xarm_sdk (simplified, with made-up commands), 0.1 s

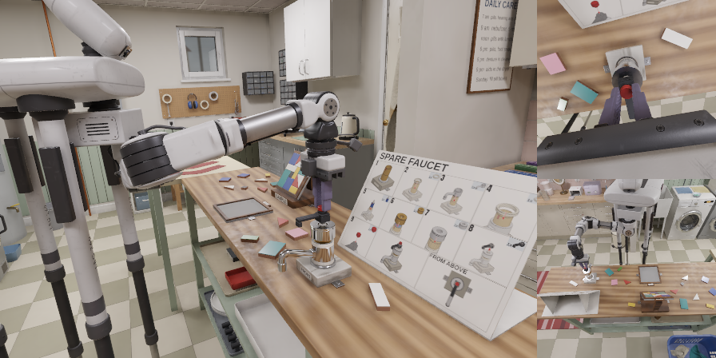R 698 -225 182, 1 0 -100, 33 -94 0, 19. Base. Camera 497 -896 439, 11 96 -26, 99 -13 -6
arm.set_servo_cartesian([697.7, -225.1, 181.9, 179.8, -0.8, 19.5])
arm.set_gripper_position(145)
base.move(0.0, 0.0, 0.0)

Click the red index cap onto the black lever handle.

arm.set_servo_cartesian([698.3, -225.2, 164.8, 180.1, -0.5, 19.5])
arm.set_gripper_position(0)
